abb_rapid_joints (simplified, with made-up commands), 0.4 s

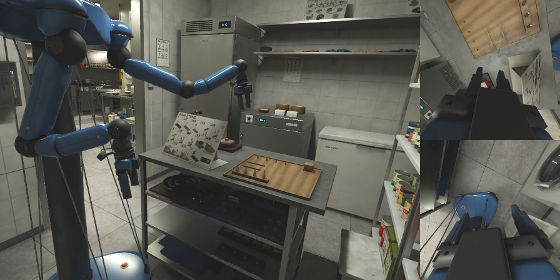R joints 0 -31 140 0 -100 -4, 269 -215 963, 15 0 -99, 8 -100 1, 94. L joints 13 61 60 -1 -108 -79, 737 374 1217, 21 7 -97, -88 -41 -22, 34. Torso joints 780. Base. Camera 556 -1017 1383, -1 96 -26, 100 2 5
T_ROB_R: MoveAbsJ [0.0,-31.4,140.5,0.1,-100.4,-4.4], v10, fine, tool0;
T_ROB_R: g_MoveTo 94.0;
T_ROB_L: MoveAbsJ [13.3,61.1,60.2,-1.1,-108.5,-79.0], v10, fine, tool0;
T_ROB_L: g_MoveTo 34.2;
Set_torso [780.3];
Set_base [0.0,0.0,0.0];

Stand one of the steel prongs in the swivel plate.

T_ROB_L: MoveAbsJ [10.3,52.5,67.7,-1.0,-105.0,-61.9], v200, fine, tool0;
T_ROB_L: g_MoveTo 30.2;
Set_base [-0.1,0.1,0.0];
